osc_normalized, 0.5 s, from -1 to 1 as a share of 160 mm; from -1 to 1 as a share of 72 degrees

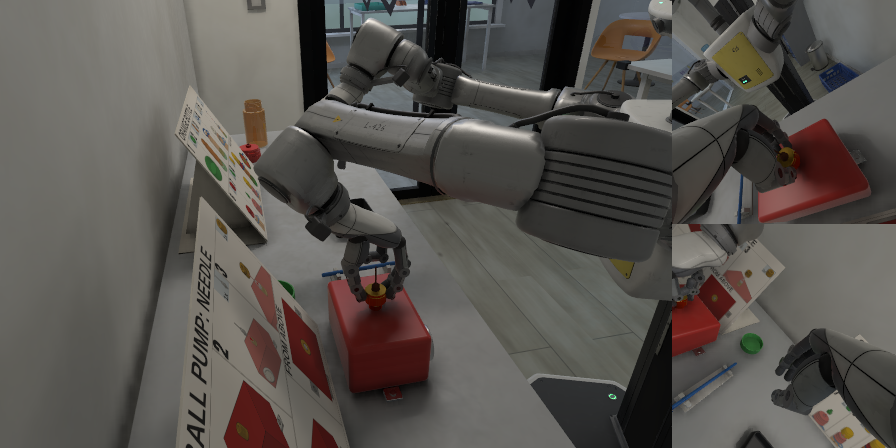R 651 9 202, 0 0 -100, 76 64 0, 22, tips 15 32 134, 25 69 136, 6 70 135, -11 44 71. L 543 278 115, 0 1 -100, 87 49 1, 25, tips 15 -30 134, 25 -72 135, 6 -71 134, -11 -43 68. Base. Camera 490 853 546, 16 -86 -48, -99 -17 -3

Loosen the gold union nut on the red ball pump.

[-0.002, 0.002, 0.001, 0.000, 0.000, 0.000, 0.58, 0.000, 0.000, 0.000, 0.000, 0.000, 0.000, 0.000, 0.000, 0.000, 0.000, 0.000, 0.000, -0.001, 0.007, -0.002, 0.000, -0.002, 0.820, 0.81, 0.000, 0.000, 0.000, 0.000, 0.007, -0.001, 0.000, 0.006, -0.001, 0.000, -0.009, -0.036, 0.000, 0.000, 0.000]
